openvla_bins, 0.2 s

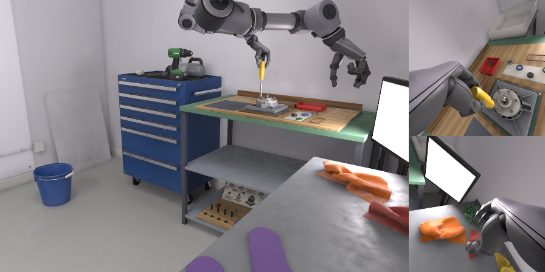R 442 -165 1006, -2 96 29, 100 2 -2, 53, tips 15 13 124, 24 81 125, 5 81 126, -11 40 66, -27 38 59. L 328 -395 1814, 2 97 24, -94 10 -33, 21, tips 14 -25 124, 22 -61 126, 5 -61 124, -12 -43 55, -28 -40 51. Base. Camera 1243, 1 -96 -29

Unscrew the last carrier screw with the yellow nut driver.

128 128 128 128 128 128 141 128 128 128 128 128 128 128 128 128 128 128 128 128 128 128 128 128 129 129 44 104 16 128 128 128 128 128 128 128 128 128 128 128 128 128 128 128 128 128 128
